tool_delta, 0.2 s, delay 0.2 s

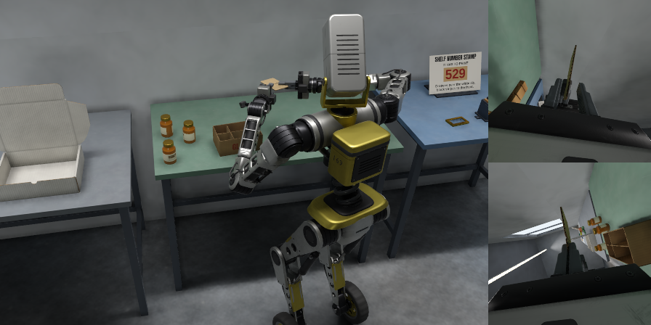R 167 928 1818, -99 6 15, 5 100 -7, 2. L 119 926 1768, 32 6 95, -4 -100 8, 30. Base. Camera 1174, 0 60 80, 100 -1 0

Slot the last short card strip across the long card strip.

R500500500500500500498 L498499529 B500500500
